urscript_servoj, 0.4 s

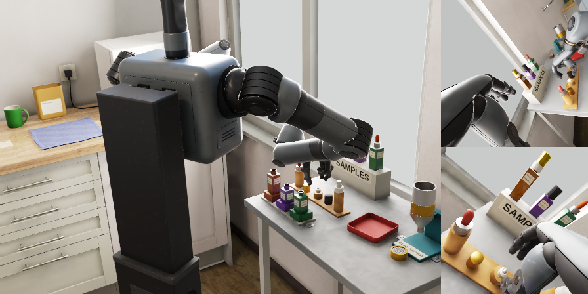R joints 42 44 -81 99 9 -78 110, 561 -139 81, 7 -4 -100, 89 -45 8, 42, tips 16 18 124, 26 75 125, 6 76 125, -13 40 66. L joints 49 40 -25 69 96 -73 -56, 684 170 286, 8 -26 -96, -27 92 -27, 96, tips 17 13 122, 29 -106 123, 6 -107 125, -18 -107 121. Torso joints 839. Camera -948 -857 898, 74 55 -38, 58 -82 -6
servoj([0.7341, 0.7602, -1.4073, 1.7198, 0.1648, -1.3539, 1.9209]) # right
rq_move(144) # right
set_thumb([0.016, 0.018, 0.124]) # right
set_index([0.026, 0.075, 0.125]) # right
set_middle([0.006, 0.076, 0.125]) # right
set_ring([-0.013, 0.040, 0.066]) # right
servoj([0.8542, 0.7066, -0.4306, 1.2101, 1.6773, -1.2771, -0.9846]) # left
rq_move(0) # left
set_thumb([0.017, 0.013, 0.122]) # left
set_index([0.029, -0.106, 0.123]) # left
set_middle([0.006, -0.107, 0.125]) # left
set_ring([-0.018, -0.107, 0.121]) # left
set_torso([0.839])

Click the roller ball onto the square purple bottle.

servoj([0.7240, 0.7578, -1.4099, 1.6915, 0.1487, -1.3222, 1.9285]) # right
set_ring([-0.013, 0.040, 0.067]) # right
servoj([0.8512, 0.7084, -0.4306, 1.2152, 1.6741, -1.2742, -0.9813]) # left
